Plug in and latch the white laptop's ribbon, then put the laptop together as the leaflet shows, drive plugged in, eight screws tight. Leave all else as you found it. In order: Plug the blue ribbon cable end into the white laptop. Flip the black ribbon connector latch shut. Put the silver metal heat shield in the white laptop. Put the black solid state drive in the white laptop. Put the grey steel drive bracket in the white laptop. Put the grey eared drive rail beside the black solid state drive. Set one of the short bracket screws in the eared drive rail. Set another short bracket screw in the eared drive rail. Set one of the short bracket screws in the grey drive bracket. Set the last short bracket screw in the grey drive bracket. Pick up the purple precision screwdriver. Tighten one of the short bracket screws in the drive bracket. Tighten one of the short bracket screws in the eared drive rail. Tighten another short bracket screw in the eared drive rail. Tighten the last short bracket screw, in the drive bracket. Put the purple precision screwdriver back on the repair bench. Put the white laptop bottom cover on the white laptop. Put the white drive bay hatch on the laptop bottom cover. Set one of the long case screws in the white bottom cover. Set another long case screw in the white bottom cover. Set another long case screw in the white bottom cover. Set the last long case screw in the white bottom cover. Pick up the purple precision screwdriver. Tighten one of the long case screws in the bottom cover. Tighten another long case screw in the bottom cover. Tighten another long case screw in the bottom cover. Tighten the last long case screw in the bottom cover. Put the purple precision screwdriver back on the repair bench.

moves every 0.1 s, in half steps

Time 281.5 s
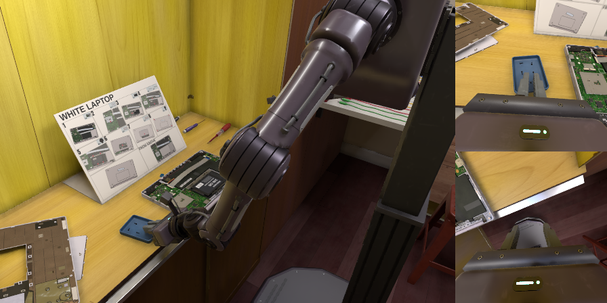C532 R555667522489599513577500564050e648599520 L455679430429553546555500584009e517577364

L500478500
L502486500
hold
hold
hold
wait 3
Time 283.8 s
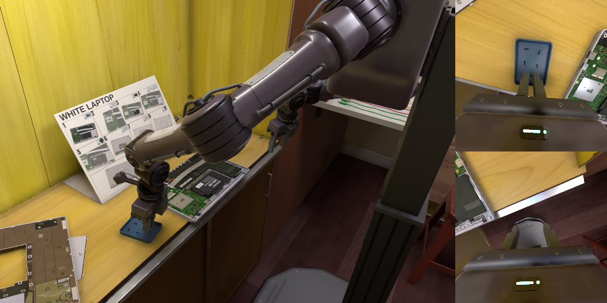C532 R555667522489599513577500564050e648599520 L456680430489599507533497594009e502568375

L508498498485494477500
L506500499488496484500
L502502502494498491500
hold
L502500500
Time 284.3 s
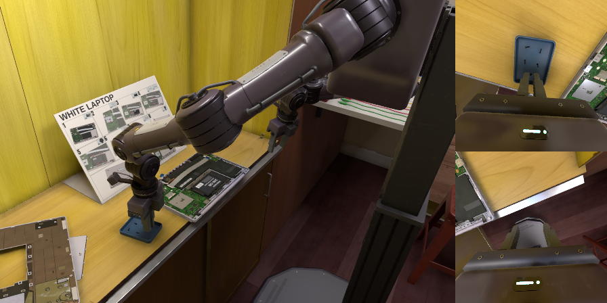C532 R555667522489599513577500564050e649599520 L456681430500600500530500595009e499570384

hold
hold
hold
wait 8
L502504500
L500512502
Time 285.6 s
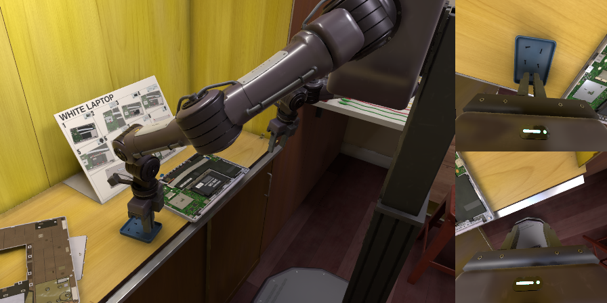C532 R555667522489599513577500564050e648599520 L456682429500600500530500595009e499570384

L502514502
L502510502
L502506500
hold
L502498500
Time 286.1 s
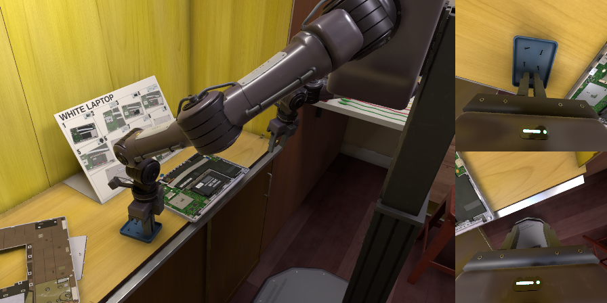C532 R555667522489599513577500564050e649599520 L456684430500600500531500595009e499572386

L502496500500498500497
hold
hold
hold
hold
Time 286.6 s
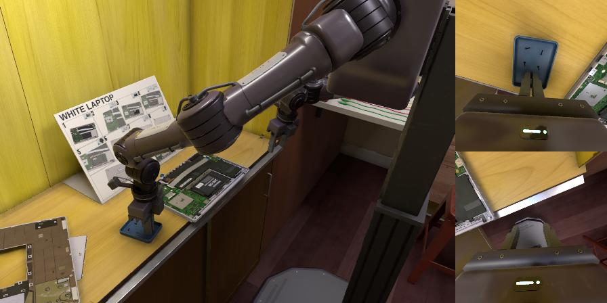C532 R555667522489599513577500564050e649599520 L456684430500600500530500596003e499572386

hold
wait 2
L502494502500492500500
L502488502500480500500
L500488500500462500500
L500494498500448500500
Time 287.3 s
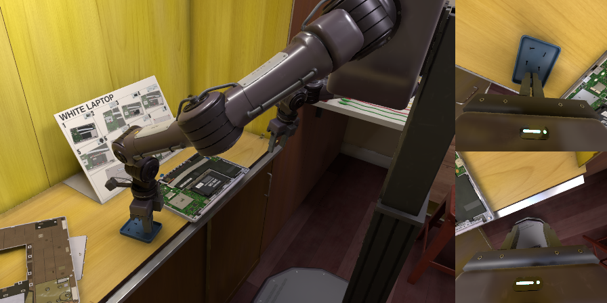C532 R555667522489599513577500564050e649599520 L456682430500600500509500600003e500572385

L500500498500448500500
L500502500498456500500
L502506502500470500500
L504508501500482500506
hold
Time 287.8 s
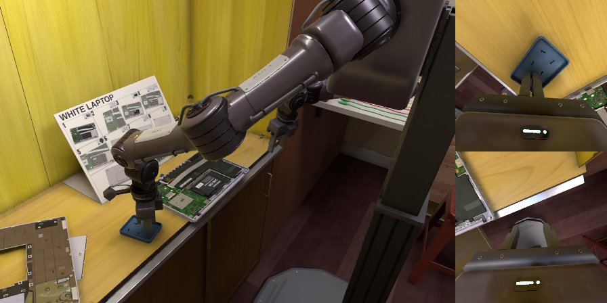C532 R555667522489599513577500564050e649599520 L456684430500600500479500598003e501574386

hold
hold
hold
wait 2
L502490500
L502484500
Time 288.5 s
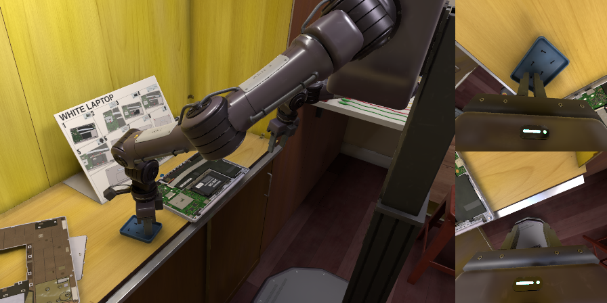C532 R555667522489599513577500564050e649599520 L456683430500600500479500598009e501574386

L500482500
L502486502
L502490502
hold
L502498500
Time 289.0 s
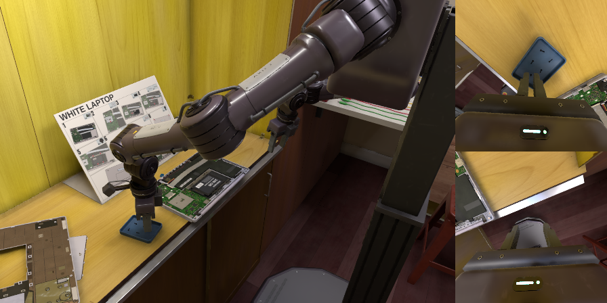C532 R555667522489599513577500564050e649599520 L455681430500600500478500598009e501573385

hold
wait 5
L498496498
L491494498
L492498500
L498502500
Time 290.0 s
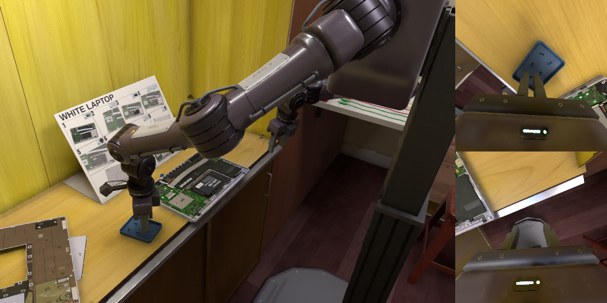C532 R555667522489599513577500564050e649599520 L454680429500600500478500598009e500573386

L502502500
hold
hold
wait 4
L502504500
L502510500
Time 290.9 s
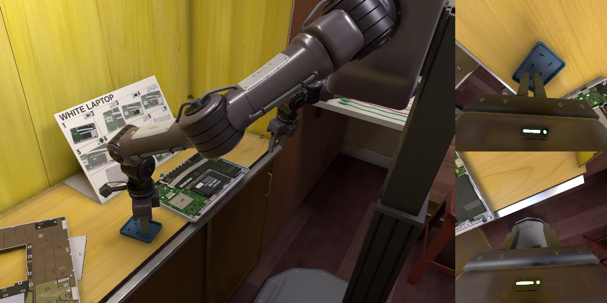C532 R555667522489599513577500564050e649599520 L454682429500600500478500598009e500573386

L502512502
L502510500
hold
L504500501
hold
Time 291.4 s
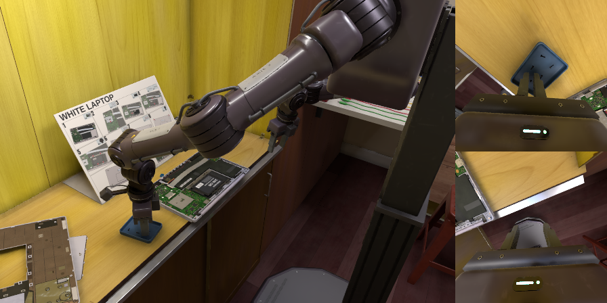C532 R555667522489599513577500564050e649599520 L454684429500600500479500598009e501574388

hold
L502498500500500502497
hold
hold
hold
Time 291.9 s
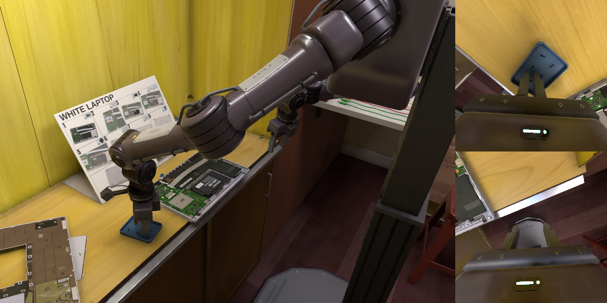C532 R555667522489599513577500564050e649599520 L454684429500600500479500598007e501574387

hold
hold
L502496502
L502486502
L498474500
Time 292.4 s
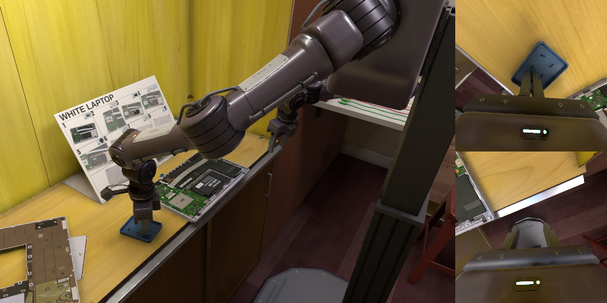C532 R555667522489599513577500564050e649599520 L454683429500600500479500598003e501574386

L488472501
L480476502
L478484505
L481488506
L492492502
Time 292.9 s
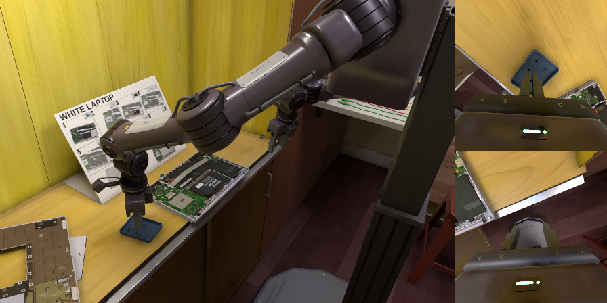C532 R555667522489599513577500564050e648599520 L449678430500600500478500598003e499572388

hold
hold
L502498500
hold
hold
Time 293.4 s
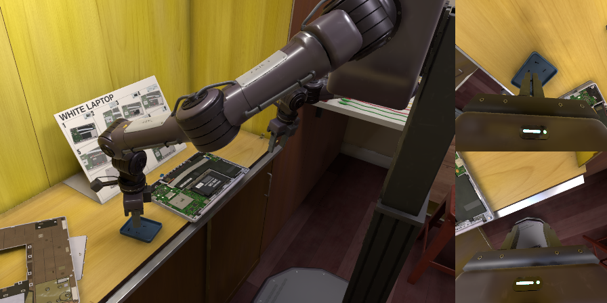C532 R555667522489599513577500564050e649599520 L448678430500600500478500598003e498572389

hold
hold
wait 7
L510486508500502502500
L516478519503506505500
L526480535510512516500
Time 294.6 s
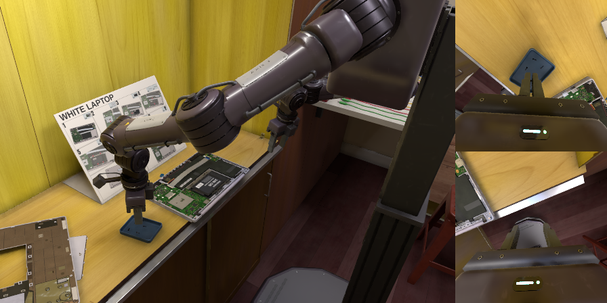C532 R555667522489599513577500564050e649599520 L450676432498600501481498598003e499571386

L533488550514520526500
L538494555515524532500
L536496554515526534500
L533496550516526535500
L529496549514526536500
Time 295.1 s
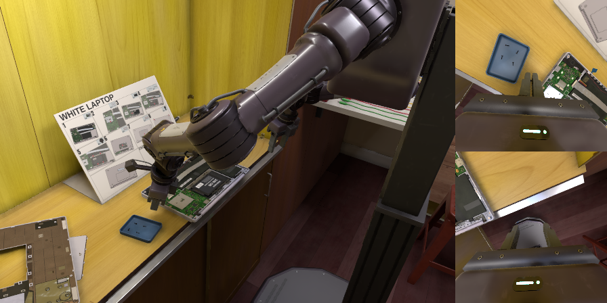C532 R555667522489599513577500564050e648599520 L458674445475595516502484599003e505570373

L528496547512526538500
L526494546510524539500
L528494545509522541500
L528494545509522541500
L530494547507520541500
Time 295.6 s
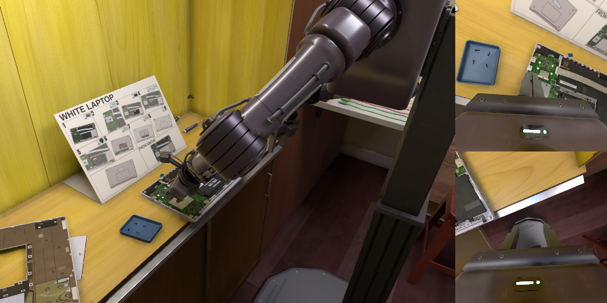C532 R555667522489599513577500564050e648599520 L465673457449579533531481593003e509573370

L530494547505518544500
L533496548503516544500
L533500550503516542500
L533508550502512538500
L530514547501508533500
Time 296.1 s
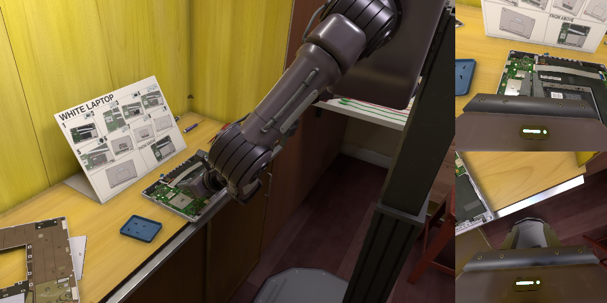C532 R555667522489599513577500564050e648599520 L475674471428552547552496585003e514587384

L522516534502504518500
L515514521501502506500
L508508509
hold
hold
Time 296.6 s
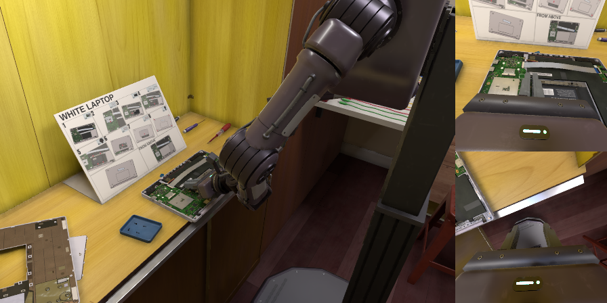C532 R555667522489599513577500564050e648599520 L478677477425545549554500584003e518592391

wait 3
L500498498
hold
hold
L500500500
hold
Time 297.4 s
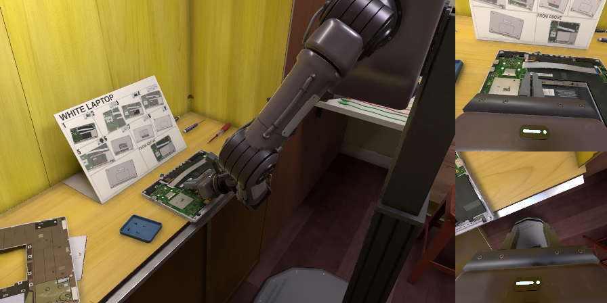C532 R555667522489599513577500564050e648599520 L478677477425545549554500584003e518592391

hold
L502498500
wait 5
L506500511
L511502524
L515502534
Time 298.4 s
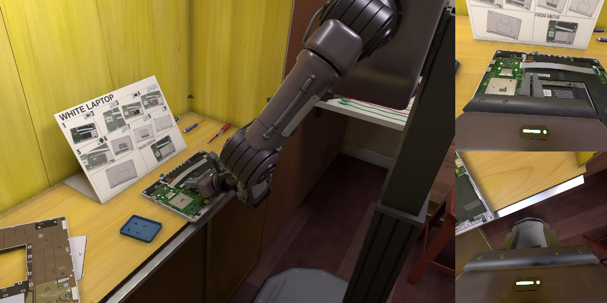C532 R555667522489599513577500564050e648599520 L478677479425545549554500584003e518593393

L515504534
L511506522
L506508511
hold
hold
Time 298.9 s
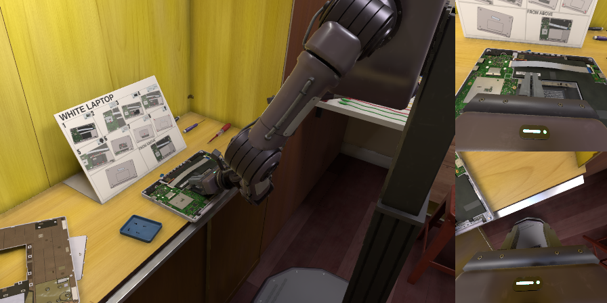C532 R555667522489599513577500564050e648599520 L481679485425545548554500584003e520596397

L502498500
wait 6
L502500498
hold
L502502500
hold
